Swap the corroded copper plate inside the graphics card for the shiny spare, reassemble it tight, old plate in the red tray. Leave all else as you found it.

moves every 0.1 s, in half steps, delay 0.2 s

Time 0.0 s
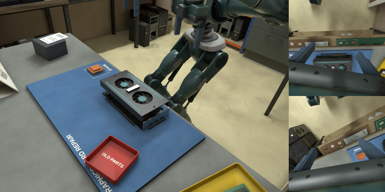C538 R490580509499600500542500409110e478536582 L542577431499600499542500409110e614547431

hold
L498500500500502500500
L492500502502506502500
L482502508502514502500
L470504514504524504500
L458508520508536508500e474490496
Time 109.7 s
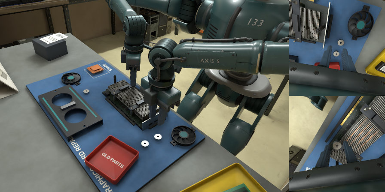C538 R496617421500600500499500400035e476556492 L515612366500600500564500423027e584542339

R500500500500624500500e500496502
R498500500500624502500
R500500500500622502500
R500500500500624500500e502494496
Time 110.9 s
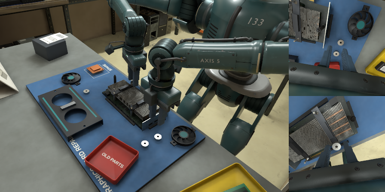C538 R496618421500600500468500595035e476554492 L515612366500600500564500423027e584542339

R500502500500528500500
hold
hold
hold
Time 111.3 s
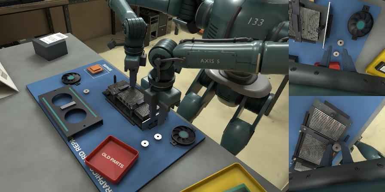C538 R496619421500600499512501599022e476555492 L515612366500600500564500423027e584542339

R500500502500490500500
R500500502500450500500e502492498
R500500502500406500500
R500500502500382500500
R500500502500374500500
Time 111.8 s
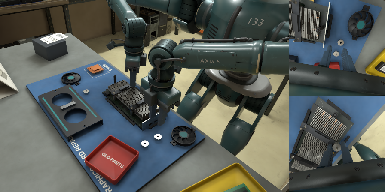C538 R496619421500600499497501600022e476555492 L515612366500600500564500423027e584542339

R500500502500374500500e500500500
R500500502500376500500
R500500502500376500500
R500500504500376500500
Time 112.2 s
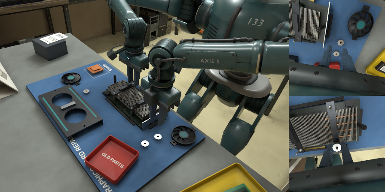C538 R496619420500600500429500571022e476555492 L515612366500600500564500423027e584542339

R498500504500376500500e502498500
R498500504500374500500
R498500504502376500500
R498500504502374500500
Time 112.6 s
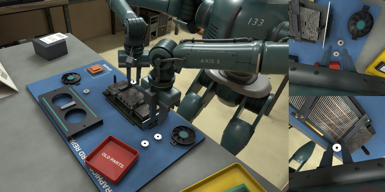C538 R496618420500600499402499478022e476556492 L515612366500600500564500423027e584542339

R498500502500376500500e500498502
R498500502500374500500
R496500502500374500500
R496500502500374502500
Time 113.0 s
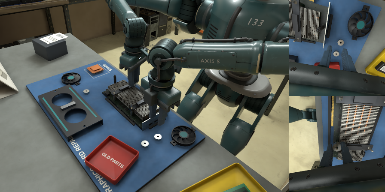C538 R497618420500600499456499410022e476556492 L515612366500600500564500423027e584542339

R496500502500376502500e500496502
R496500502500376500500
R498500500500376500500
R498500500500378500500
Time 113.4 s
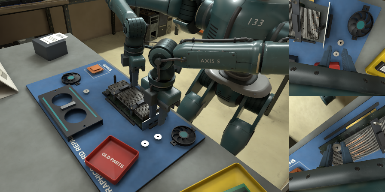C538 R497618421500600500544500410022e476557492 L515612366500600500564500423027e584542339

R498500500500378500500e500498500
R498500500500384500500
R498500500500424500500
R498500500500472500500
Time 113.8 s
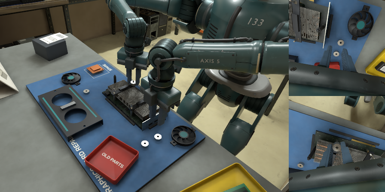C538 R496618421500600500597500477022e475557492 L515612366500600500564500423027e584542339

hold
hold
R498500500500500500510
R498500500500500500505
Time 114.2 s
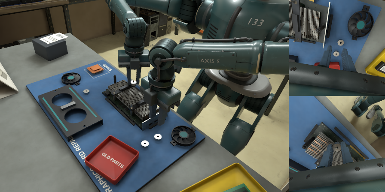C538 R496618421499600500599501511022e475557492 L515612366500600500564500423027e584542339

R500500500
hold
R502500500500508500507
R500496500500550500500
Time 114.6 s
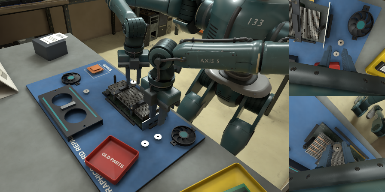C538 R496618421499600500599501511027e475557492 L515612366500600500564500423027e584542339

R500492500500596500500
R500490500500620500500e502488500
R500492500500622500500
R500494500500622502500
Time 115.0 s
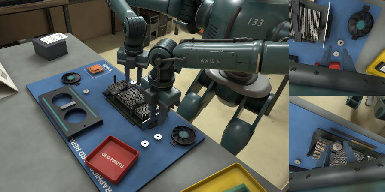C538 R496617421500600500594500466034e475557492 L515612366500600500564500423027e584542339

R500498500500624500500
R500500500500624500500
R500500500500624500500e500494502
R500500500500622500500
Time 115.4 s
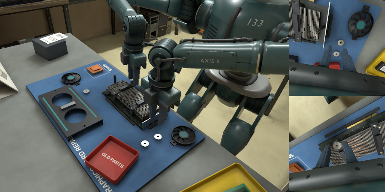C538 R496616421500600500532500405034e476556492 L515612366500600500564500423027e584542339

R500500500500622500500
R500500500500624500500
R500500500500622502500e500494502
R500500500500622502500
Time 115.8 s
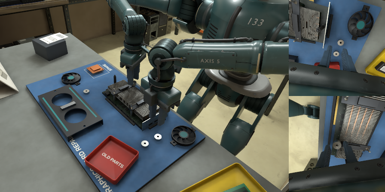C538 R496616421500600500446500416034e476555492 L515612366500600500564500423027e584542339

R500500500500624500500
R500500500500624500500e500494502
R500500500500622500500
R500500500500624500500
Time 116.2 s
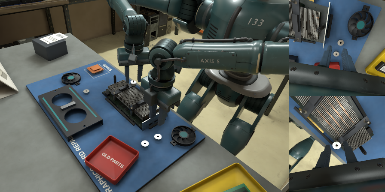C538 R496616421500600500401500490034e476555492 L515612366500600500564500423027e584542339

R500502500500626500500
R500504500500624500500e502494496
R500506500500622500500
R500508500500622500500
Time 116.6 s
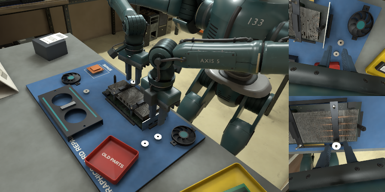C538 R496617421500600500431500572034e476554493 L515612366500600500564500423027e584542339

R500510500500616500466
R500506500502574500500
hold
hold
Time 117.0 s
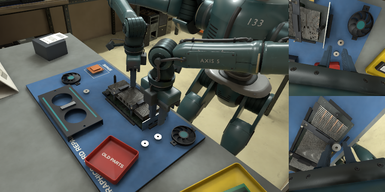C538 R496618421500600499499501600030e476554493 L515612366500600500564500423027e584542339

R500500502500492500500
R500500502500450500500e500496502
R500500502500404500500
R500500502500380500500
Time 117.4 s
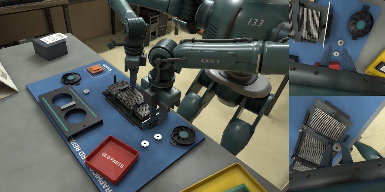C538 R496618421500600500507500600022e476554492 L515612366500600500564500423027e584542339

R500500502500376500500e500500502
R500500502500374500500
R500500502500374500500
R500500502500374500500e500502502
